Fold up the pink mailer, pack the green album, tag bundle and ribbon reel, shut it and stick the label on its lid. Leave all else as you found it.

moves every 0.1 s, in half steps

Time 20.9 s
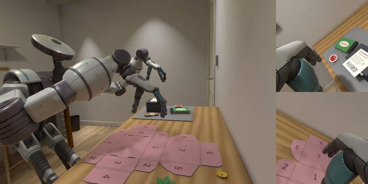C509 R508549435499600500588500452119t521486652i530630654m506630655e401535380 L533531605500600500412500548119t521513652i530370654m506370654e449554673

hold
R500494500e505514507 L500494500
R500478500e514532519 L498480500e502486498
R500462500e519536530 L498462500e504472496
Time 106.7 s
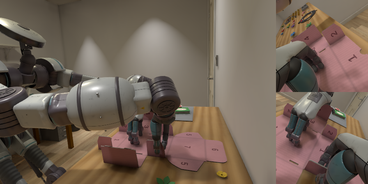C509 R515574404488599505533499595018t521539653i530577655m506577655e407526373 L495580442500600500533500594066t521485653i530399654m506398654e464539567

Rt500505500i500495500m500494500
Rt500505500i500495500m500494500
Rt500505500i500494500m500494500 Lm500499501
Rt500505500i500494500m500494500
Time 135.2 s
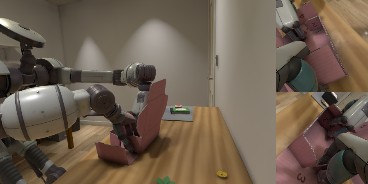C509 R488579415522597490546499589000t520549653i531565654m506568654e368531344 L503571461515591539532459585018t520468651i530446652m506414658e468520564

Rt504520492m500491496
hold
hold
Lm500504498
R500516496500502504500 Lm500512496
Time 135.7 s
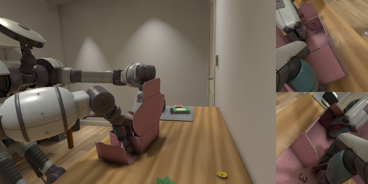C509 R488580415522597490546499589000t520549652i531565654m505568654e368531344 L503571461515591539532459585016t520468651i530446652m506416657e468520564

Lm500512496
Lm500510497
Lm500510497
R501516494 Lm501509497
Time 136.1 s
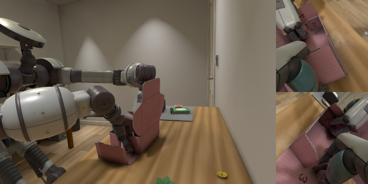C509 R488580415522597489546500589000t520549652i531565654m505568654e368531344 L503571461515591539532459585009t520468652i530446652m506431653e468520564

Rt506520492i499489495m501490495 Lm501508497
hold
hold
hold
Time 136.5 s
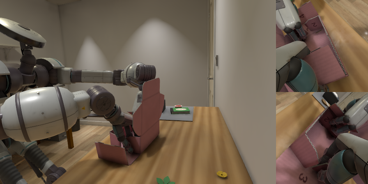C509 R488580415522597489546500589000t520549652i531565653m505568654e368531344 L503571461515591539532459585006t520468652i530446652m506437650e468520564

R503516494507502513500
R507516493512502523500
R507518493513502527500
R507518493514500525500
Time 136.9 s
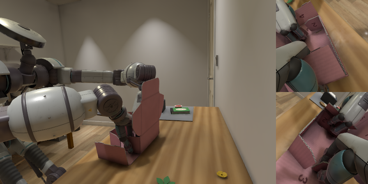C509 R488580415510599496546499589000t521549652i531565653m505568653e372532346 L503571461515591539532459585006t520468652i530445652m506437650e468520564

R505516494508500519500
R501516494
hold
hold
R500516496 Lm500508495
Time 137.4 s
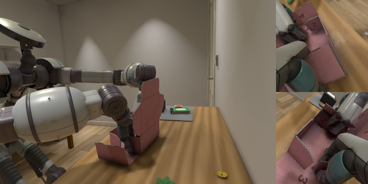C509 R488580415503600499546499589000t521549652i531565653m505568653e375532348 L503571461515591539532459585006t520468652i530446652m506437650e468520564

Lm500511493
Lm501510493
Li498511495m502510493
hold
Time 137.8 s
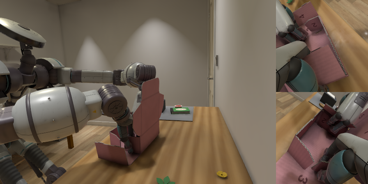C509 R488580415503600499546499589000t521549652i531565653m505568653e375532348 L503571461515591538532459585004t520469652i531446652m508442646e468520564

Lm499507495
hold
Lm501506497
Li497506497m499504497
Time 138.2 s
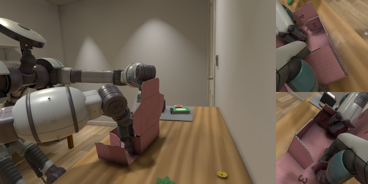C509 R489580415503600499546499589000t521549652i531565653m505568653e375532348 L503571460515591538532459585003t520470652i532448651m509444645e468520564

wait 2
R500512498500500500500t503510497i499494498m501495498 Lt502485499i497502499m498489507
R500506500t500499500i500499500m500499500 Lt503473495i497506497m498490507
R500504498i500501500m500501500 Lt505463490i496514493m498494505
R500500498 Lt505466489i497518491m499501500
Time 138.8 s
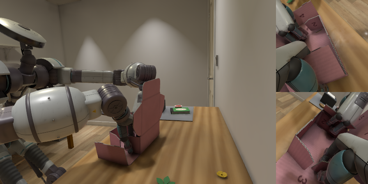C509 R489580415504600499545499589001t521546653i531566654m505569653e375532347 L503571461514591538532459586005t520465652i531444653m507435651e468520564

R500496500500500500500t500500499i500501500m500502500 Lt504469490i497519490
R500490500i500501500 Li497518491m500503499
R500478500t500496500i500505500m500505500 Li498521489
R500468500t501490501i500512500m500509501e504480498
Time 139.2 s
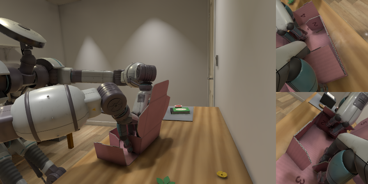C509 R488578415504600499545499589003t521546652i531568654m505570653e374531347 L503571461514592538532460586004t519464652i530443653m507436651e468520564

R494458499t501487501i500515500m500512501e497474494
R484450496498500498500t501489501i499513501m500511501
R467444491497502494500
R451440483495502489500t500497500
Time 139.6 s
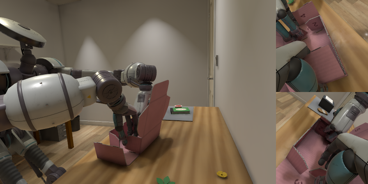C509 R485567414506600497546499589032t522532653i530584655m505584654e371526344 L503571461514592538532460586004t519464652i530443653m507436651e468520564

R443444468499500492500
R443454450506500499500m501500500e431482467
R450470433515500508500e438490474
R461482426521500512500e448498481
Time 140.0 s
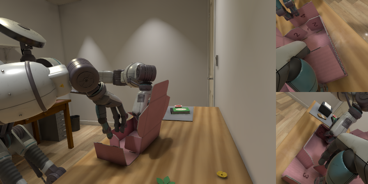C509 R473557404509600501546495589034t522531653i530585655m506585654e357522338 L503571461514592538532460586004t519464652i530443653m507436651e468520564

R477494450515500510500
hold
R502500498
hold
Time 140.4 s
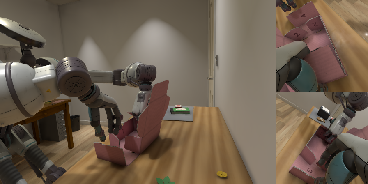C509 R470556398505600508547491588034t521531653i530585655m506585654e353523336 L503571460514592538532460586004t519464652i530443653m507436651e468520564

hold
Rt500495501i500507501m500496497 Lt506470490i498522488m500502499
Rt499482503i497521503m500480483
Rt500467502i494533501m501471463
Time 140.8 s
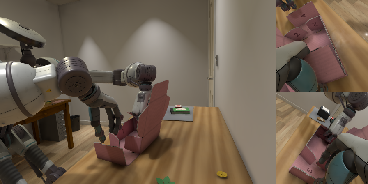C509 R470556398505600508547491588037t521528654i530589656m506582652e354522336 L503571461514592538532460586004t519464652i530443653m506436651e468520564

Rt500464498i493532497m502477450
Rt501473496i495523495m502490459
Rm501497481
Rm501499493
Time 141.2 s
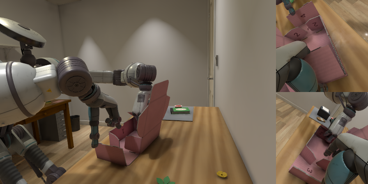C509 R470556398504600508547491588082t522488652i522627654m508554597e354522337 L503571461514592538532460586004t519464652i530443653m506435651e468520564

Rm500500496
R502500502t500501500i500498500
R509500509498500498500t500504501i500494502 L500506500
R516498518494500495500t499508501i499492501 L500508500
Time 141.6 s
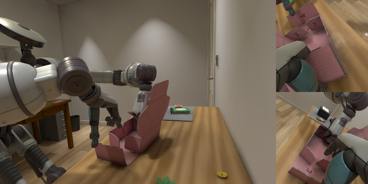C509 R471556399505600507547491588082t522488652i522627654m508554593e354523337 L503571461514592538532460586004t519464652i530443653m506436651e468520564

R520498522494500495500t499510501i499490501
R520498522494502495500t500511500i500489500
R520500522492502495500t500510500i500490500
R520498522492502495500t500510500i500490500 L500504500
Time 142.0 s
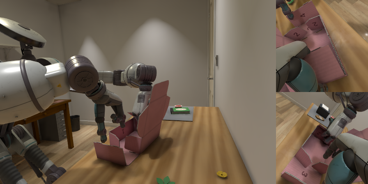C509 R475555403509600502547494588062t522502653i522613655m508554593e359522338 L503571461514592537532460586004t519464652i530443653m506435651e468520564

R522498522494502495500t500510500i500490500
R522498522494502495500t500511500i500489500
R520500520494500495500t500511500i500489500 Li498523487m500501500
R520500520494500495500t500510500i500489500
